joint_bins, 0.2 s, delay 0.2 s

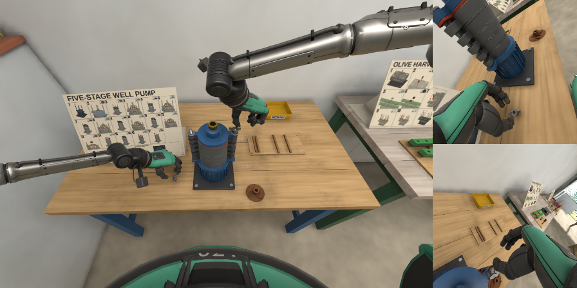R joints 112 20 -116 104 80 -96 140, 463 -88 270, 1 0 -100, 50 -86 0, 29, tips 24 28 124, 24 73 125, 6 72 125, -10 40 66, -21 39 60. L joints 65 63 -101 105 74 -24 -11, 409 179 51, -1 -1 -100, -58 81 0, 28, tips 15 -25 125, 24 -68 125, 6 -68 125, -10 -40 66, -22 -39 60. Torso joints 335. Base. Head 0 49. Camera 99 1 626, 62 0 -78, 0 -100 0

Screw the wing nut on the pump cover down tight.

127 125 129 130 123 132 121 88 126 125 128 128 128 128 128 128 128 128 128 128 128 128 128 128 128 128 127 130 128 127 72 128 128 128 128 128 128 128 128 128 128 128 128 128 128 128 128 128 128 128 128 128
